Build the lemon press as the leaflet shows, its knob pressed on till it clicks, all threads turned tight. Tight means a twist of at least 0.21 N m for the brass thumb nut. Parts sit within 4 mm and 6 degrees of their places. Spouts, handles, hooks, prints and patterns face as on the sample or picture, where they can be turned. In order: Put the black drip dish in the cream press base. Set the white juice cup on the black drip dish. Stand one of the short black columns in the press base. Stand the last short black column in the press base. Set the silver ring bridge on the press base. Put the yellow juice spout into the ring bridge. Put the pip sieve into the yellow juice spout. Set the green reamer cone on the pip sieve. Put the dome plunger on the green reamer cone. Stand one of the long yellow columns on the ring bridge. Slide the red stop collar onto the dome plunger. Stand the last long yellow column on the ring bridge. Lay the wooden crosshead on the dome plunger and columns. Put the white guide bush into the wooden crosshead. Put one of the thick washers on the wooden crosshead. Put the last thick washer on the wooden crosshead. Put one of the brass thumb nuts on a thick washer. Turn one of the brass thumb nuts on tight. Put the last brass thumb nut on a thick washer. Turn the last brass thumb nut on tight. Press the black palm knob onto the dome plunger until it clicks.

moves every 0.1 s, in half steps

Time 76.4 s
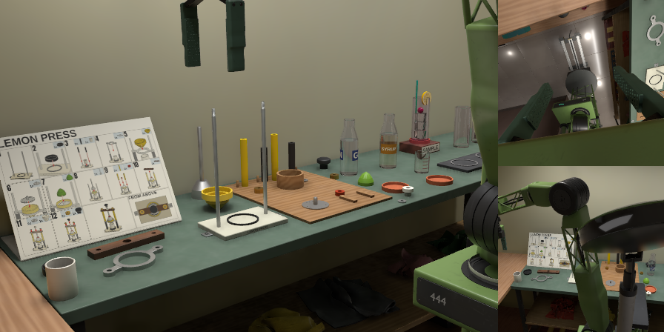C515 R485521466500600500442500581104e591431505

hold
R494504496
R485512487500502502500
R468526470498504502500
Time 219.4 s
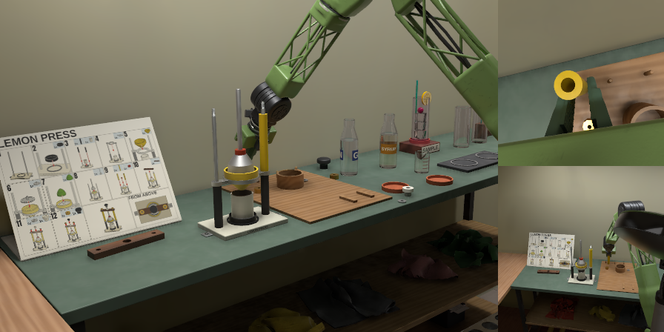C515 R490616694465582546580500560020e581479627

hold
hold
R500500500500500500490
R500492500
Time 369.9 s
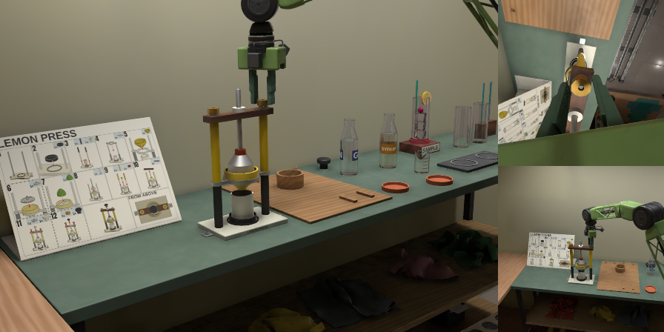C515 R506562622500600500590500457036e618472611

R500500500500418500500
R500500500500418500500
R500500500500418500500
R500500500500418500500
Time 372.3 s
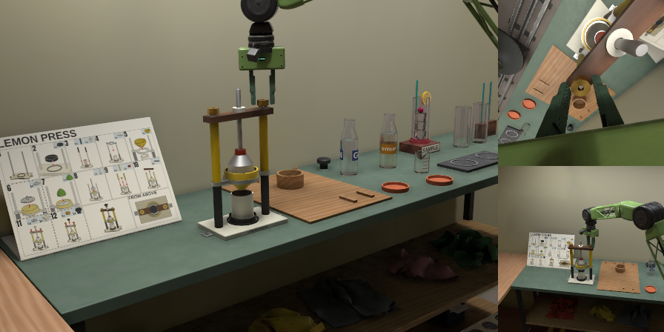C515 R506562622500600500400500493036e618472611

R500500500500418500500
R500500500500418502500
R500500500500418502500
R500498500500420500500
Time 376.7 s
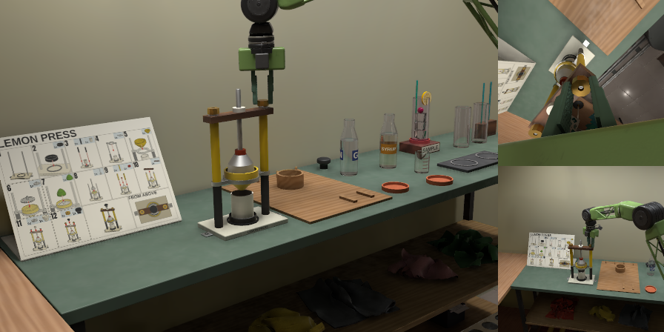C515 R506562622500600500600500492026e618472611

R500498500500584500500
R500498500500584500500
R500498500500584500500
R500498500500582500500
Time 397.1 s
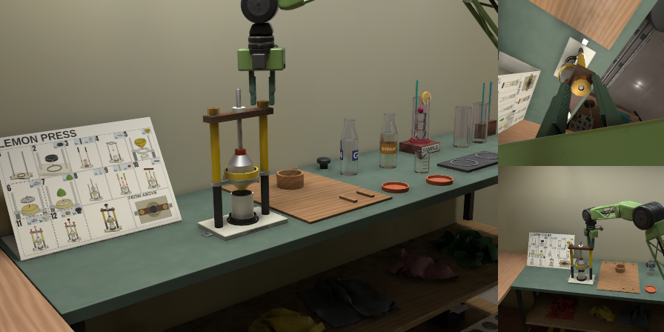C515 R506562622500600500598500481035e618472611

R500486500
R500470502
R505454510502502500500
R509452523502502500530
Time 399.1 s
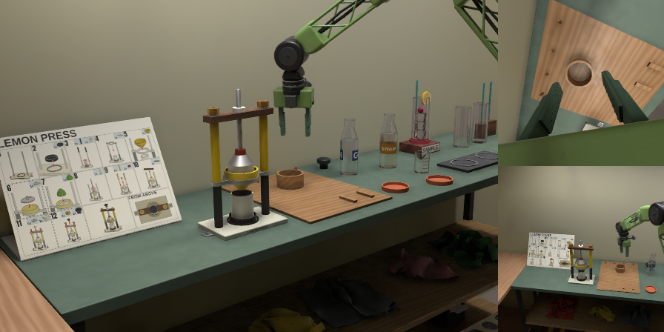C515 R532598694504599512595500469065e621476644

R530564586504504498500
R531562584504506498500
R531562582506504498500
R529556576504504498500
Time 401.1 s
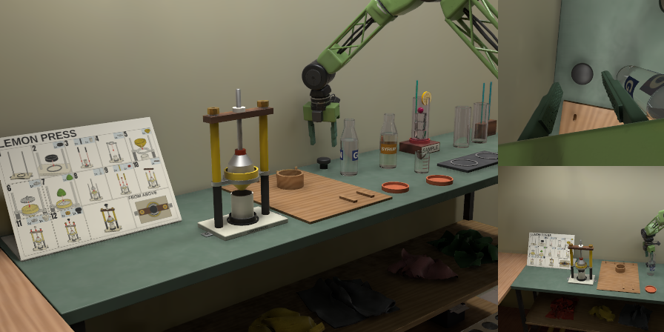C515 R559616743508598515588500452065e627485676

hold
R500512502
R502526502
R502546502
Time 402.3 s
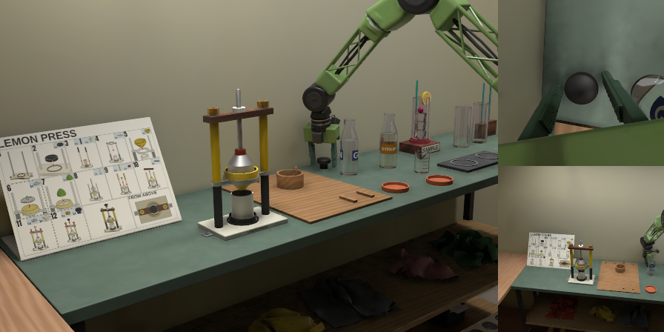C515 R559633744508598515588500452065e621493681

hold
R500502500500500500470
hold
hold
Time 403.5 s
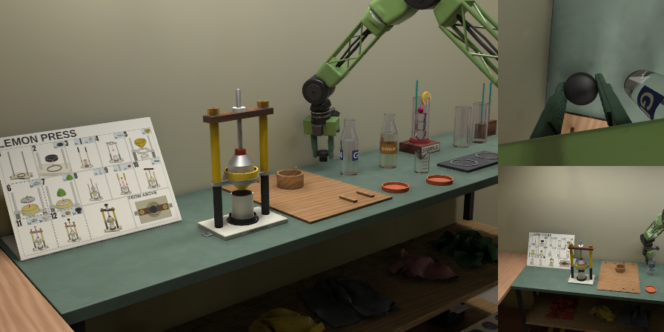C515 R559625742508598515589500454045e623490679

R477410456500484500500
R470414442500478500500
R462424431500472500500
R459430425500468500500
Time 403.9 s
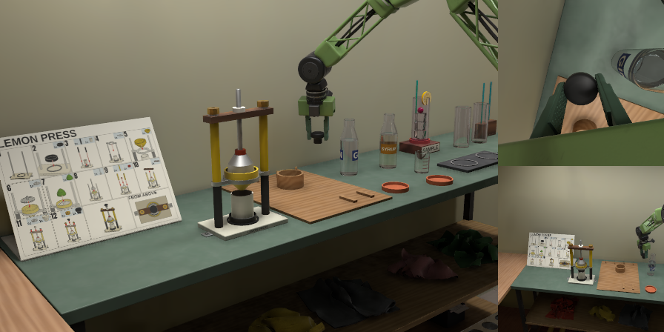C515 R552607730505598517596500470045e627480667

R455438421498466500500
R455442417498466500500
R455446415500464500500
R454448413500464500500
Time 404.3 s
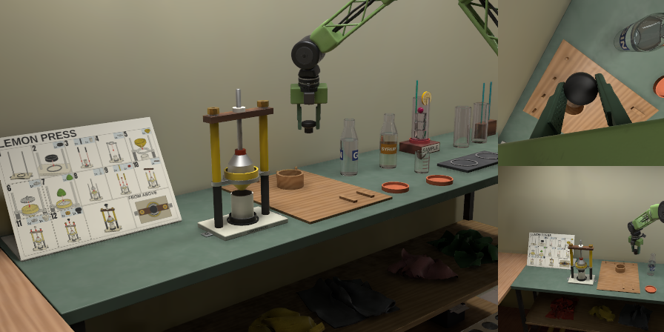C515 R542595712501598518600500496045e629474654

R452448413500464500500
R451448415500464500500
R454446413500464500500
R454448413498466500500
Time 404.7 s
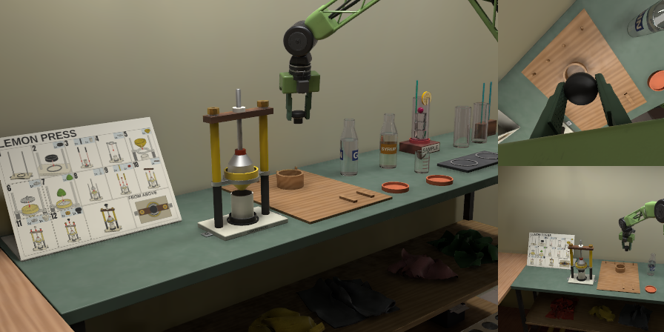C515 R532583693496598517597500523045e630470643

R454448413498464500500
R454448413500464500500
R454448413500464500500
R452450413500464500500
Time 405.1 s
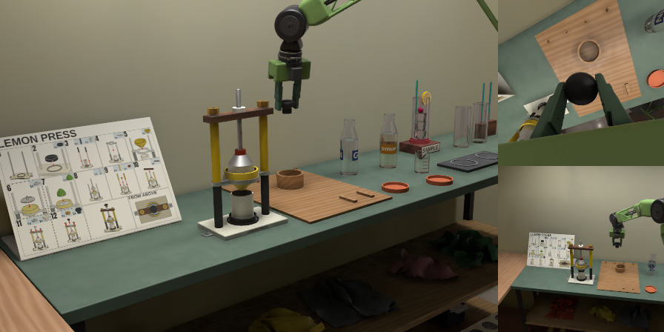C515 R522572674492598516588500548045e630467633

R452448413498464500500
R454448413498464500500
R454448413500466500500
R454448411500466502500
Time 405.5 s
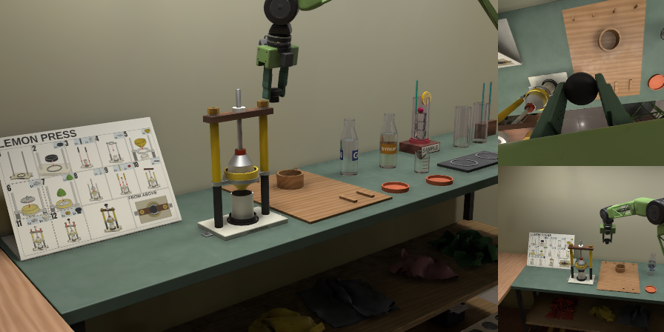C515 R512561655489599513573499569045e628466624

R454448411500464502500
R456446413500464500500
R454448413498464500500
R454450413498464500500
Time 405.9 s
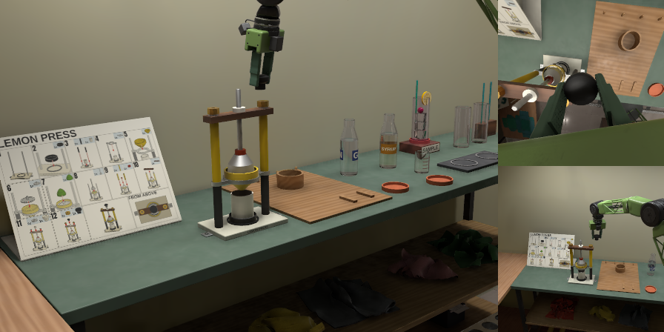C515 R503550636485599509552500586045e626467617

R454450413500464500500
R454450411500464500500
R455450415500466500500
R461454423498470502500
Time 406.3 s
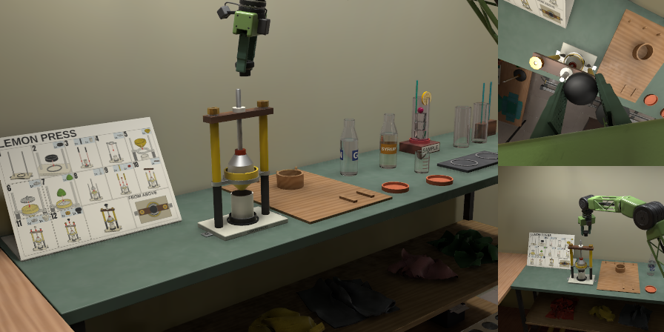C515 R494539618484599505528500596045e620471609

R470468442498476502500
R480480465500484500500
R491490483
hold
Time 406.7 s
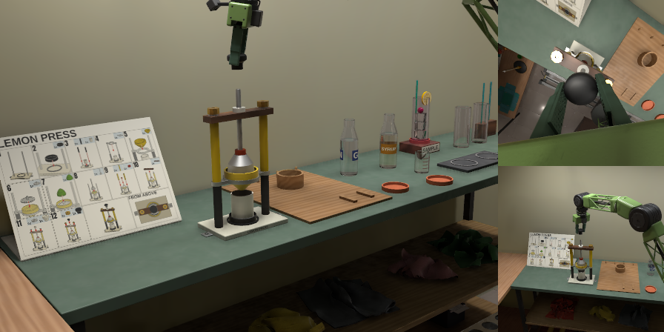C515 R490535611483599503519500598045e616473606

hold
hold
R500510500
R502522500
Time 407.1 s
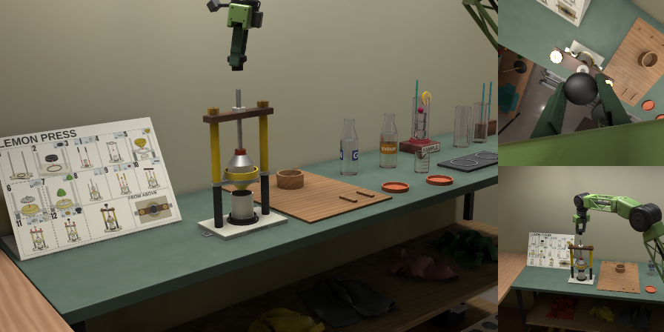C515 R490536611483599503519500598045e616473606

R500532500
R502536500
R500536500
R502530500
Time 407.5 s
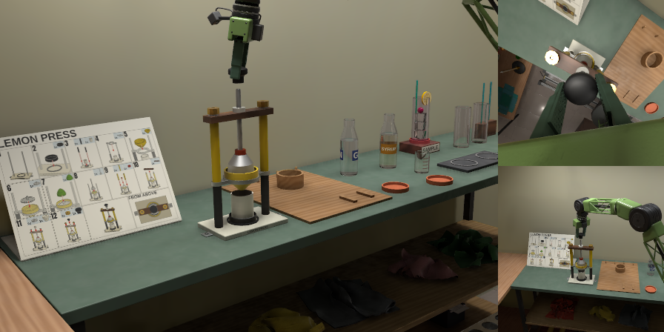C515 R490544611483599503519500598045e616473606

R500522500
R500516500
R500514500
R500514500
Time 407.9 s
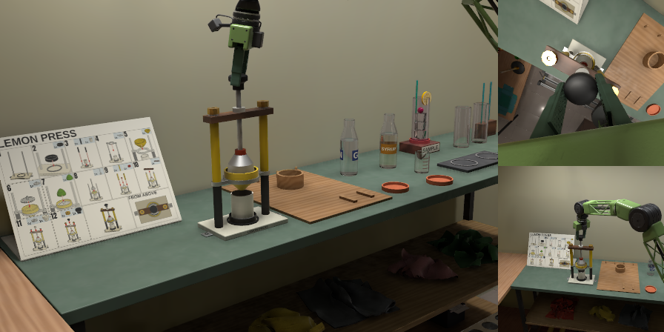C515 R490547611483599503519500598045e616473606

R500514500
R500512500
hold
R500502500
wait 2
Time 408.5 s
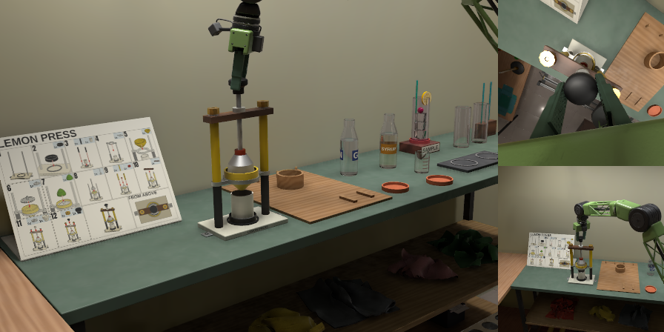C515 R490550611483599503519500598045e616474606

R500504500
R500508500
R500510500
R500512500
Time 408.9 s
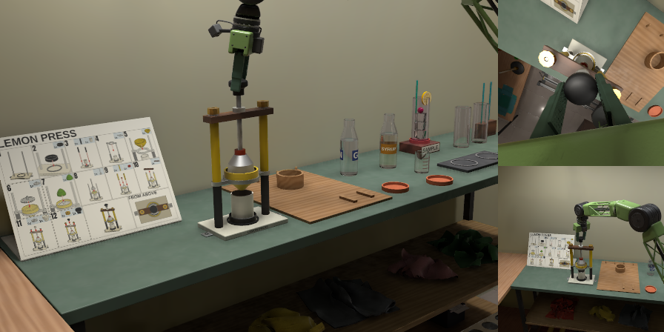C515 R490550611483598503519500598045e616474606

R498518502
R498522502
R498526502
R498530500
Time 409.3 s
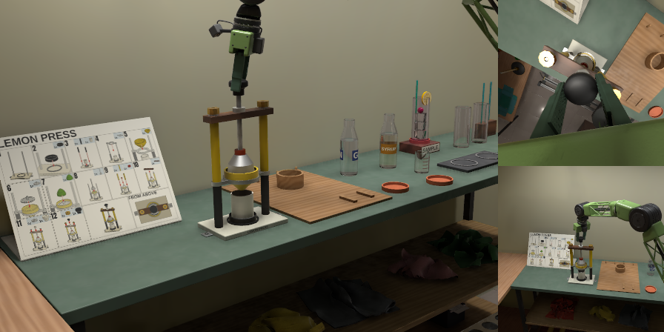C515 R490550611482598503519500598045e616473606

hold
hold
hold
hold
R498522502
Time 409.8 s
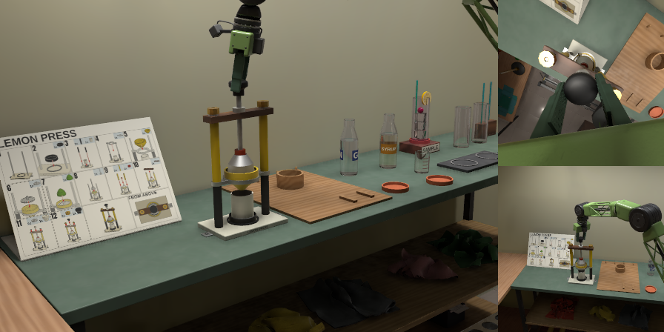C515 R490551611482598503519500598045e616473606

R498514502
R500504500
R500496500
R502488500
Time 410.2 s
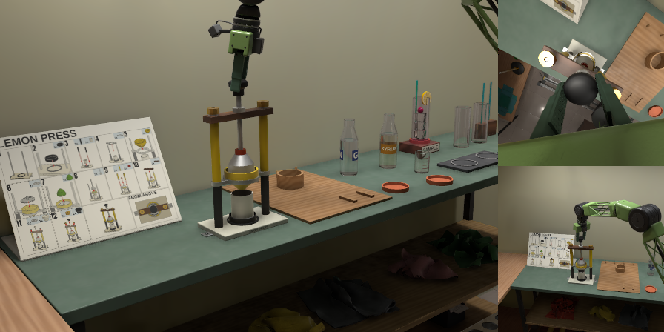C515 R490550611483599503519500598045e616474606

R502482500
R502486500
hold
hold
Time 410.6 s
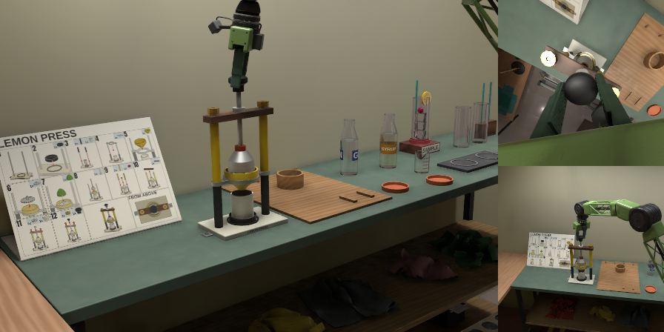C515 R490548611483598503519500598045e616473606

R500504500
R500508500
R500512500
R502510500
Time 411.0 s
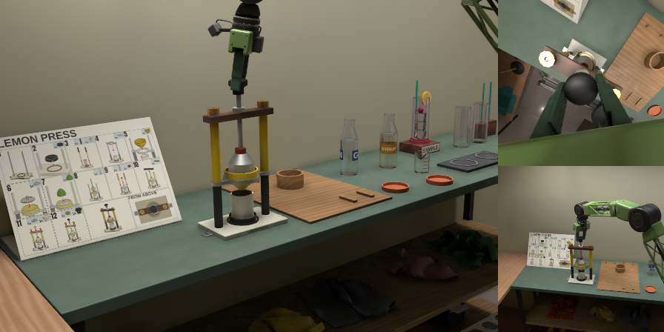C515 R490550611483599503519500598045e616474606

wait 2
R500500500
hold
R500500500500500500510
R500500500500500500509
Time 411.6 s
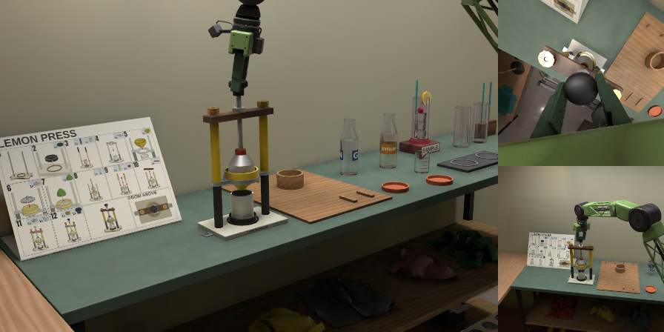C515 R490551611483598503519500598046e616474606

hold
hold
hold
hold
R500486500
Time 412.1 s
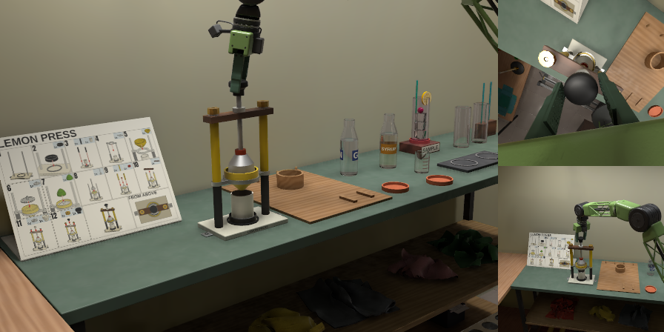C515 R490551611483598503519500598054e616474606

R502470500
R504442500
R508424501500500500526
R526424500
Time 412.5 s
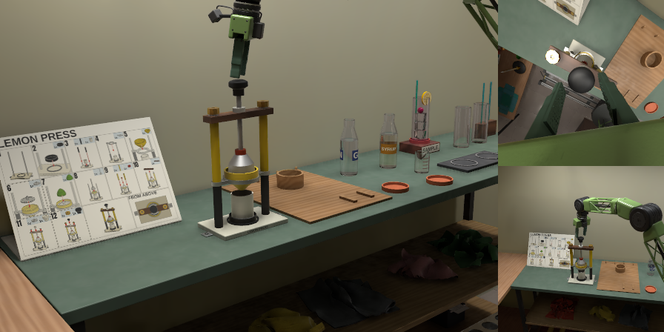C515 R491542611483598503519500598054e617472606

R550438497
R573458495
R580476495
R566490496
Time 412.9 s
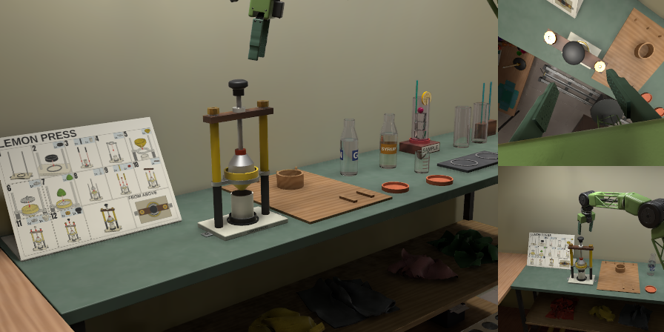C515 R502530611483598503519500598080e631463606

R542496497
R518500497
hold
hold
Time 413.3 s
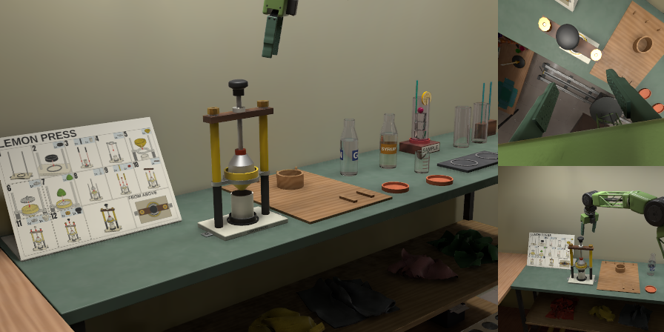C515 R510529610483598503519500598080e637460605

hold
hold
hold
hold
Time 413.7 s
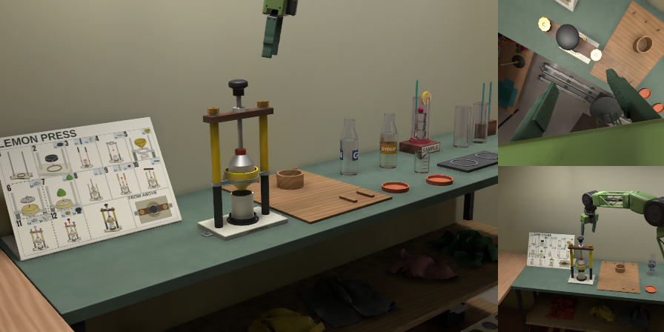C515 R510529610483598503519500598080e636460605

hold
hold
hold
hold
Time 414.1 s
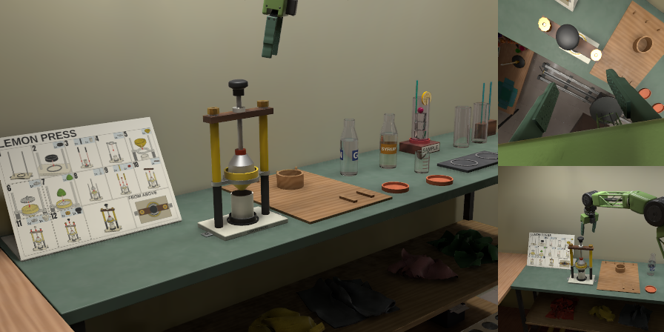C515 R510529610483598503519500598080e636460605

done
